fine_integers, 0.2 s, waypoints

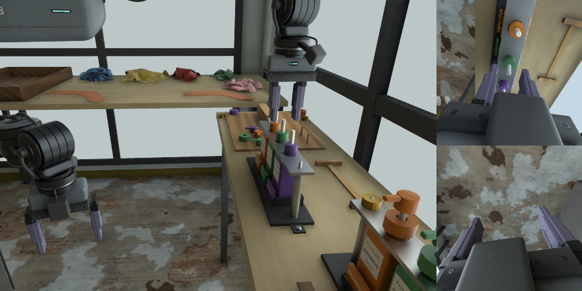R 391 24 750, 0 0 -100, 0 -100 0, 94. L 434 479 977, 0 1 -100, 29 96 0, 38. Base. Camera 938 128 1163, -85 34 -40, 37 93 1
39101,2373,75047,31415,3,-1,9400,43417,47879,97680,-4639,-31032,-87,3758,0,0,0

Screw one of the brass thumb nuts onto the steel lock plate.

39099,2378,75073,31413,12,-4,9400,42369,48013,101580,-4226,-31035,20,3758,4,-4,0
